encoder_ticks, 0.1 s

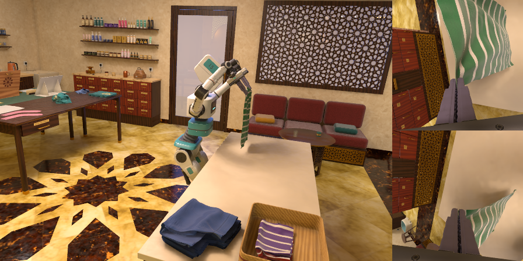R joints 154 50 -95 97 -66 92 -45, 432 -208 501, 63 19 -75, -75 -7 -65, 2. L joints 134 24 -69 92 98 -103 -23, 432 50 501, 64 -19 -75, -75 6 -65, 2. Torso joints 298. Base. Camera 628 -2376 857, -24 92 -30, 96 27 5
3795,2614,963,3157,1298,3097,1537,2,3573,2320,1266,3090,3166,882,1781,2,298,0,0,2048

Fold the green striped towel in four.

3794,2614,963,3156,1298,3097,1538,0,3573,2320,1266,3090,3166,882,1781,3,298,0,0,2048
